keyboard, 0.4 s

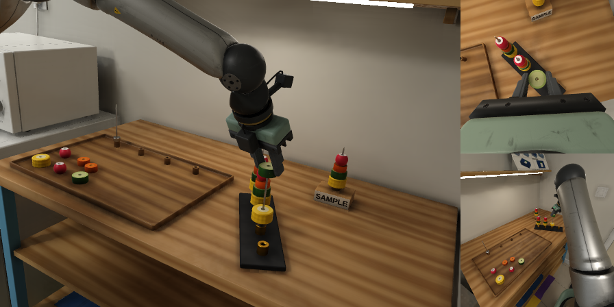R 100 289 705, 33 87 37, 75 0 -67, 35. Base. Camera 454, 3 36 93, 100 -8 0

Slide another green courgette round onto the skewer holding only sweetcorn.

> f33 x35
